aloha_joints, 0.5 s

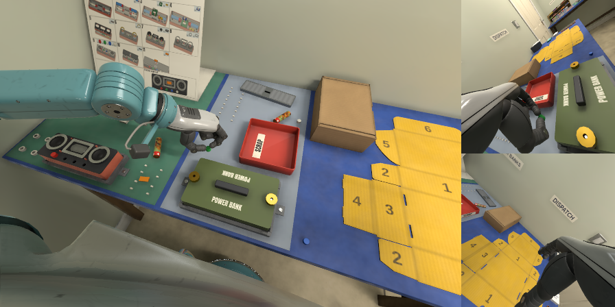R joints -8 75 76 125 95 -112 22, 314 -453 313, 0 0 -100, 100 0 0, 96, tips 15 -12 123, 21 106 124, 4 106 125. L joints 77 69 -79 138 64 -48 22, 395 155 84, 3 -9 -100, -61 79 -9, 1, tips 17 -34 107, 18 -56 108, 7 -45 62. Torso joints 251. Base. Head 18 57. Camera 158 22 470, 52 17 -84, 31 -95 0
[1.346, 1.206, -1.380, 2.411, 1.118, -0.840, 0.377, 0.02, 0.017, -0.034, 0.107, 0.018, -0.056, 0.108, 0.007, -0.045, 0.062, -0.133, 1.300, 1.322, 2.189, 1.650, -1.946, 0.387, 1.00, 0.015, -0.012, 0.123, 0.021, 0.106, 0.124, 0.004, 0.106, 0.125, 0.251, 0.000, 0.000, 0.000, 0.315, 0.994]

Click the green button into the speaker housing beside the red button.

[1.283, 1.668, -1.374, 2.346, 1.634, -0.636, -0.280, 0.00, 0.018, -0.042, 0.103, 0.020, -0.048, 0.104, 0.007, -0.045, 0.062, -0.133, 1.301, 1.322, 2.189, 1.649, -1.947, 0.387, 1.00, 0.015, -0.012, 0.123, 0.021, 0.106, 0.124, 0.004, 0.106, 0.125, 0.251, 0.000, 0.000, 0.000, 0.315, 0.994]
